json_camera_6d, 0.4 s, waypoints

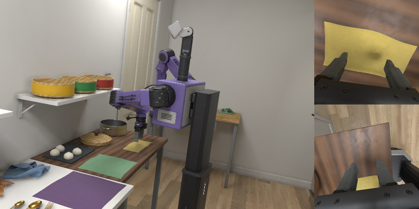R -13 159 2187, -9 96 26, 95 16 -27, 44. L -126 232 1998, -12 98 18, 27 -14 95, 87. Base. Camera 1457, 11 -98 -18
{"right": {"position": [-0.013, 0.159, 2.187], "rotation": [0.306, -0.225, 0.925, 0.948, 0.164, -0.274], "gripper": 0.044}, "left": {"position": [-0.126, 0.232, 1.998], "rotation": [-0.956, -0.160, 0.245, 0.268, -0.141, 0.953], "gripper": 0.087}, "base": [0.000, 0.000, 0.000]}

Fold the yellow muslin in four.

{"right": {"position": [-0.013, 0.157, 2.190], "rotation": [0.307, -0.233, 0.923, 0.948, 0.164, -0.274], "gripper": 0.044}, "left": {"position": [-0.127, 0.235, 2.003], "rotation": [-0.948, -0.167, 0.271, 0.296, -0.141, 0.945], "gripper": 0.090}, "base": [-0.001, 0.000, 0.000]}
